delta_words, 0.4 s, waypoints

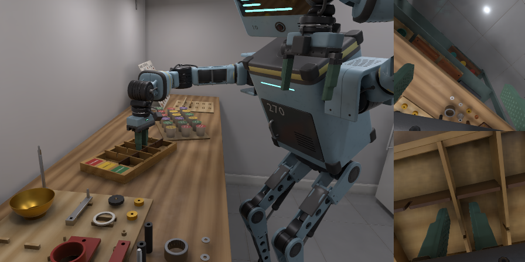R -185 385 953, 0 100 0, -42 0 -91, 26. L 249 94 620, 0 100 0, 45 0 -89, 110. Base. Camera 421, 2 31 95, 100 -5 0

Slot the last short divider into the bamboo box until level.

R right 7 up 54 away 31 tipaway 0 L right 0 B500500500
